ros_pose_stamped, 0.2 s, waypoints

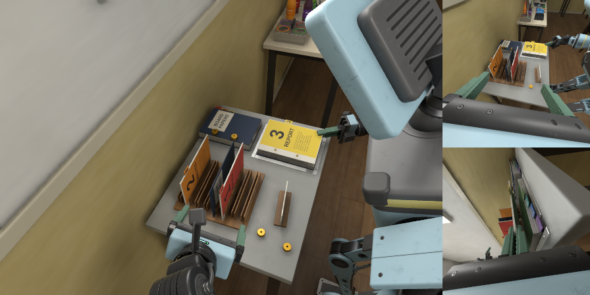R 270 -346 49, 88 46 -6, 0 -12 -99, 3. L 437 249 333, 16 -83 -54, -98 -6 -20, 110. Base. Camera 282 510 900, 28 -60 -75, -93 -36 -6
right_pose: {position: {x: 0.2698, y: -0.3460, z: 0.0487}, orientation: {x: -0.641, y: 0.343, z: -0.385, w: 0.568}}
right_gripper: {position: 0.0034}
left_pose: {position: {x: 0.4370, y: 0.2488, z: 0.3330}, orientation: {x: 0.607, y: -0.633, z: 0.405, w: 0.259}}
left_gripper: {position: 0.1100}
base: {forward: 0.0000, left: 0.0000, turn_left: 0.000}

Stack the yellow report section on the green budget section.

right_pose: {position: {x: 0.2688, y: -0.3457, z: 0.0397}, orientation: {x: -0.641, y: 0.344, z: -0.385, w: 0.568}}
right_gripper: {position: 0.0000}
base: {forward: -0.0001, left: 0.0002, turn_left: 0.000}
